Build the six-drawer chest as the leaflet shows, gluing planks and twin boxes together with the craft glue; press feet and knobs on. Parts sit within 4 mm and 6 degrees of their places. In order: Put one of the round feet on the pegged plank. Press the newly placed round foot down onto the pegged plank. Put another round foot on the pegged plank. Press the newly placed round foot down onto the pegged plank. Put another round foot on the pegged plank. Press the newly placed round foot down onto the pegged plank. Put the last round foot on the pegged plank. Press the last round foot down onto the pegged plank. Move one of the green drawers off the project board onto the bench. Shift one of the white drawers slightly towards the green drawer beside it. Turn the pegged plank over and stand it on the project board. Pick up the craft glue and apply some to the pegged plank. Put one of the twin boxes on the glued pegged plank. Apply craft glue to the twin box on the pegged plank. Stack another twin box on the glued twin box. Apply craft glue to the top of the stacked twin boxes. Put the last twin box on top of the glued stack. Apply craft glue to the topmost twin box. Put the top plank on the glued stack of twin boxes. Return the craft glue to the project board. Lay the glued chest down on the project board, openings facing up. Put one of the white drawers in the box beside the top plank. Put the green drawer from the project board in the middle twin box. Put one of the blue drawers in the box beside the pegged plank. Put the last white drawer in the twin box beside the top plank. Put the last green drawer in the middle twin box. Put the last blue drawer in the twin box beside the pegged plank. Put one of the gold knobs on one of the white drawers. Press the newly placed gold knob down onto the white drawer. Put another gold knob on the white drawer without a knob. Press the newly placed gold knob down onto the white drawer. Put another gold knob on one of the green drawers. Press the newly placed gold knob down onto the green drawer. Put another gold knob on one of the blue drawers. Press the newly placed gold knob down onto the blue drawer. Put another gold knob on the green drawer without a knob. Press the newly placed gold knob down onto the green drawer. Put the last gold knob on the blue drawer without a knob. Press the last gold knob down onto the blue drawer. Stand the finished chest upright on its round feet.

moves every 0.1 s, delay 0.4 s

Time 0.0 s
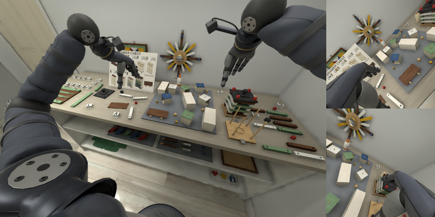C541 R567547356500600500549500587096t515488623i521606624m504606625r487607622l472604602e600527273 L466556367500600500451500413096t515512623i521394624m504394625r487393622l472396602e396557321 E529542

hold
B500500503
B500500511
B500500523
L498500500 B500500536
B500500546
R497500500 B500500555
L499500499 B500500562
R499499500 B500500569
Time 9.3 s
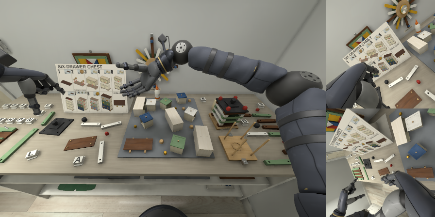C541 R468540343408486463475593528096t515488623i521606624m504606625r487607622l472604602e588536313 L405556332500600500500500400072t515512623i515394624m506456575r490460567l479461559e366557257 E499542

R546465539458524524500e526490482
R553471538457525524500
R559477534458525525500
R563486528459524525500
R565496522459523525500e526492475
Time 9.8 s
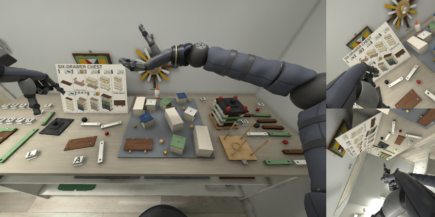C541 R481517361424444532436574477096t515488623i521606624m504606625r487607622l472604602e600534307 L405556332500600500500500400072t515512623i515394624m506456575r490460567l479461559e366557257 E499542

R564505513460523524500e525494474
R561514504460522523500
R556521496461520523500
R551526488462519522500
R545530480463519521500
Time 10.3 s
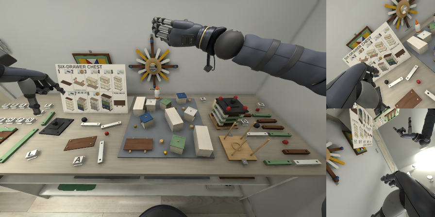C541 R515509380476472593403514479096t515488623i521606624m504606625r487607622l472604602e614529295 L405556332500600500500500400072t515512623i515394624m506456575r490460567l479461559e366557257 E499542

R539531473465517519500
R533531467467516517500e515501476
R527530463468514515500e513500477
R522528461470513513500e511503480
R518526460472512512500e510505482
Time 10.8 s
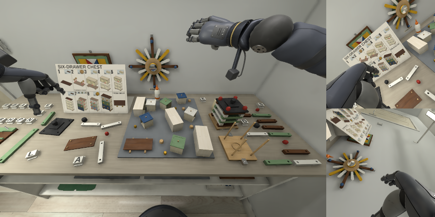C541 R546523376511540591407471524096t515488623i521606624m504606625r487607622l472604602e625528281 L405556332500600500500500400072t515512623i515394624m506456575r490460567l479461559e366557257 E499542

R515523460474510510500e509505483
R511520461476508508500e507504485
R509516463478507507500e506504487
R507513466481506506500e505505489
R506510470484505504500e504504491
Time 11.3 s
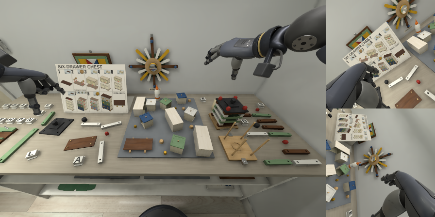C541 R560541355511586550428472563096t515488623i521606624m504606625r487607622l472604602e632530269 L405556332500600500500500400072t515512623i515394624m506456575r490460567l479461559e366557257 E499542

R504508474486504503500e503503493
R503506479489503503500e503503493
R502505484492502502500
R502503489494501501500
R501501494
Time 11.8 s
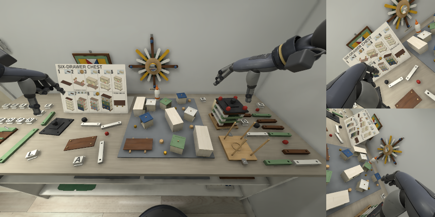C541 R564550334503599514439491579096t515488623i521606624m504606625r487607622l472604602e636533261 L405556332500600500500500400072t515512623i515394624m506456575r490460567l479461559e366557257 E499542

hold
hold
L513506499t500498500i500501500
L527513499t500490501i500509501
L542520499t500487501i500512501
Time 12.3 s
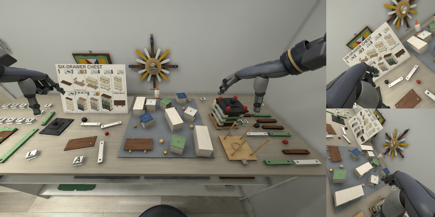C541 R565552325500600500442500582096t515488623i521606624m504606625r487607622l472604602e637535259 L405556332500600500500500400072t515512623i515394624m506456575r490460567l479461559e366557257 E499542

L552524499t500485501i500516501
L557527498t500487500i500514500
L557528498t500487500i500513500e518511538
L557527498t500486500i500513500e519505538
L558527498t500487500i500512500e523499540
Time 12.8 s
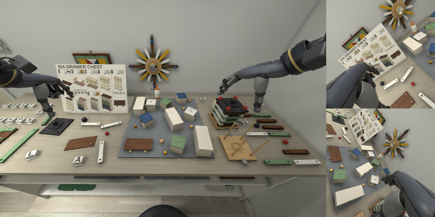C541 R565552325500600500442500582096t515488623i521606624m504606625r487607622l472604602e637534259 L415561331500600500500500400058t515503624i515403625m506456575r490460567l479461559e368559262 E499542

L558527498t500490500i500505500e526496541
L558527498t500499500i500504500e529492541
L557528498500499499500t500498500e534490541
L557528498t500497499i500505499m500500499r500499499e540489541
L557528498t501482496i502518496m500500497r500500497l500500498e543486539
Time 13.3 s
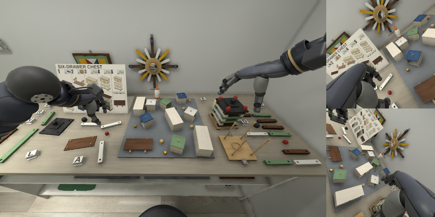C541 R565552325500600500442500582096t515488623i521606624m504606625r487607622l472604602e637534259 L446576330500600500500500400027t515483624i515425625m506456575r490460567l479461559e378564282 E499542

L557527498500500500500t500496499i500504499m500500499r500500499l500500501e550492537
L555526497t501486497i501512497m500500498r500500498l500500499e552496532
L551525497t499509502i498490502m500500502r500500501l500500501e550497526
L539519498
L525512499
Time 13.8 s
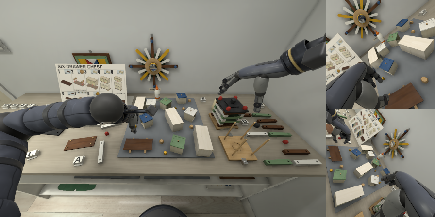C541 R565552325500600500442500582096t515488623i521606624m504606625r487607622l472604602e637534259 L474590329500600500501500400018t515477624i516431625m506456574r490460566l479461559e398558304 E499542

L511505500
hold
hold
hold
L500510500
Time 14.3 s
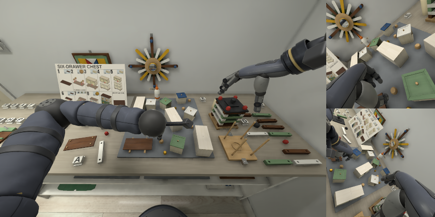C541 R565552325500600500442500582096t515488623i521606624m504606625r487607622l472604602e636534259 L501602327500600500501500400017t515476624i515430625m506456574r490460566l479461559e421558316 E499542

L500521500
L500525500
L500522500
L500519500
L500515500
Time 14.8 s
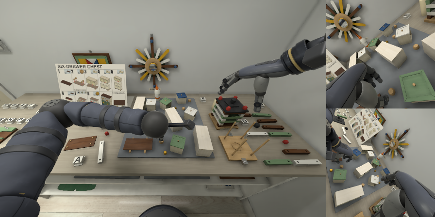C541 R565552325500600500442500582096t515488623i521606624m504606625r487607622l472604602e637534259 L502604327500600500501500400019t515477624i515430625m506456574r490460566l479461559e422560317 E499542

L500509500
hold
hold
Lt500496500i500503500
Lt500495500i500504500
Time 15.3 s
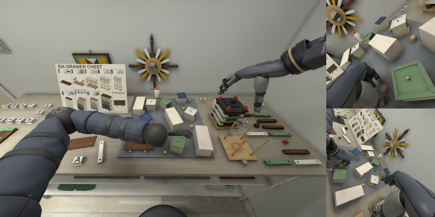C541 R565552325500600500442500582096t515488623i521606624m504606625r487607622l472604602e637534259 L502615328500600500501500400019t515477624i515430625m506456574r490460566l479461559e422566316 E499542

Lt500495500
Lt500496500i500504500
Lt500496500i500504500
Lt500496500i500504500
Lt500496500i500504500
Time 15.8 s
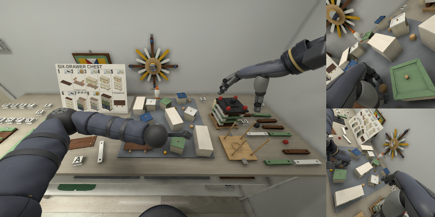C541 R565552325500600500442500582096t515488623i521606624m504606625r487607622l472604602e637534259 L502616328500600500501500400015t515475624i515432625m506456574r490460566l479461559e422567315 E499542

Lt500499499i500502499
Lt501495498i501506498m500500498r500499498l500500499
Lt501492498i501508498m500500497r500500497l501500497
Li501507498m500500497r500500497
Lm500500497r500500497l501499497
Lm500500497r500500497
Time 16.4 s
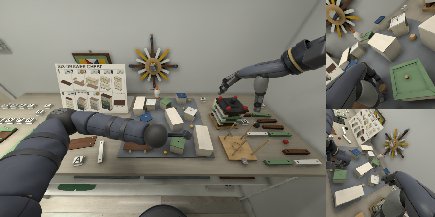C541 R565552325500600500442500582096t515488623i521606624m504606625r487607622l472604602e637534259 L502616328500600500501500400009t515470625i515436625m506456574r490460566l479461559e422567315 E499542

Lt501492498m500500497r500500497l500500498
Lm500500497r500500497l500500498
E502500
Lm500500497r500499497l500499498 E518500
E544500
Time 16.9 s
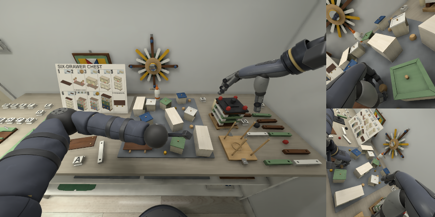C541 R565552325500600500442500582096t515488623i521606624m504606625r487607622l472604602e637534259 L502616328500600500501500400008t515469624i515437625m507456570r490460562l479460555e422567315 E499542

Lm500500497l500499498 E568500
E574500
Lm500499498r500499499l500499499 E557500
hold
hold
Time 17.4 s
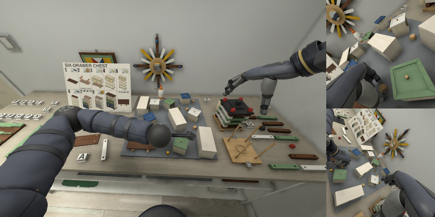C541 R571552321500600500448500585096t515488623i521606624m504606625r487607622l472604602e638534250 L508616327500600500494500400008t515469624i515437625m507456566r490459557l478459552e427567321 E503542

Lm500500499r499498499
hold
hold
hold
L497488501498500499500e495490501
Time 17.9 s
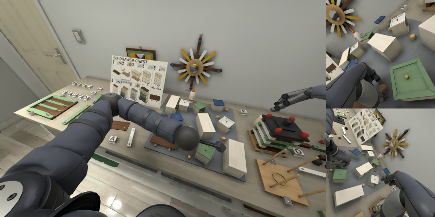C541 R592552299500600500473500596096t515488623i521606624m504606625r487607622l472604602e638534213 L533616323500600500468500405008t515469624i515437625m507455563r490458556l478458551e454567338 E519542

L493477503496501498500
L484477506491503496500
L474484510484505494500
L462488515479506491500
L454489518477506488500
L456490517481505487500
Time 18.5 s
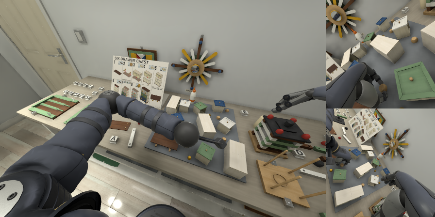C541 R593552299500600500473500596096t515488623i521606624m504606625r487607622l472604602e637535212 L532612323501600497467498406008t515469624i515437625m507455562r490457556l478458551e451564338 E519542

L461492514487503488500
L461495513492501490500
L459496514494500491500
L458497514498500493500
L458498513502500495500
